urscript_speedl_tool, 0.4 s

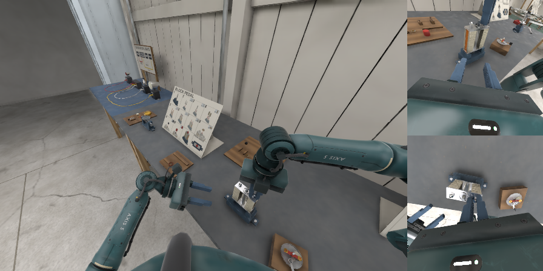R 160 405 230, 0 100 0, 93 0 -38, 9. L 15 453 249, 94 34 -4, -5 3 -100, 40. Base. Camera 546, 0 60 80, 100 0 0

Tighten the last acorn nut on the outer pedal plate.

speedl(in_tool([0.000, 0.000, 0.003, 0.00, 0.00, 1.97]), a=5) # right
rq_move(255) # right
speedl(in_tool([0.000, 0.000, 0.000, 0.00, 0.00, 0.00]), a=5) # left
rq_move(162) # left
set_base([0.000, 0.000, 0.000])
